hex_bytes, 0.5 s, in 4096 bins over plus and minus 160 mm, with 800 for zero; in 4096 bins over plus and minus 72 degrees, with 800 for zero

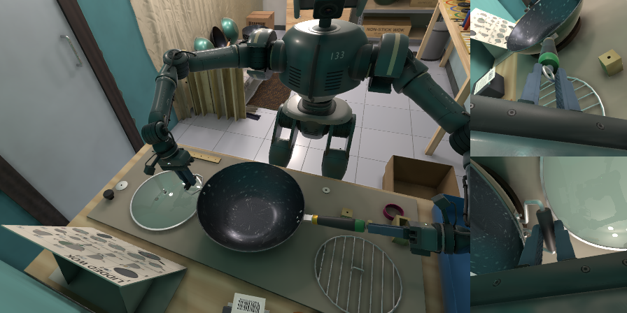R -220 641 556, 30 94 -14, -87 33 37, 17. L 294 610 331, -88 29 38, 46 71 53, 20. Base. Camera 748, -7 69 72, 100 10 0

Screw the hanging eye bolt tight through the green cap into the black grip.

800800800800800800E2A7F47FC7F07FF80472EB54800800800
